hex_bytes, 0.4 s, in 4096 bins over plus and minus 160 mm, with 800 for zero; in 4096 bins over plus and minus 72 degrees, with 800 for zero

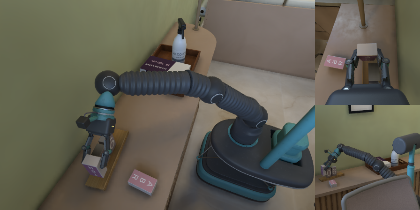R -192 497 228, -18 64 -75, -97 0 23, 45. Camera 611, -1 74 67, 100 1 0

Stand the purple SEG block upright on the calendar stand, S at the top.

79588D833800800800A22
